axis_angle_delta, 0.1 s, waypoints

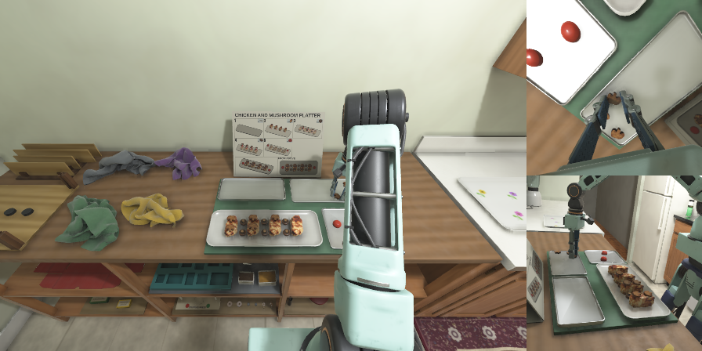R 592 -177 919, 0 0 -100, 50 86 0, 27. Base. Camera 3 135 1569, 73 0 -68, 1 -100 0

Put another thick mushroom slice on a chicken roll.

position: 0.0 0.0 0.4; gripper: 2.6
base: 0.0 0.0 0.0
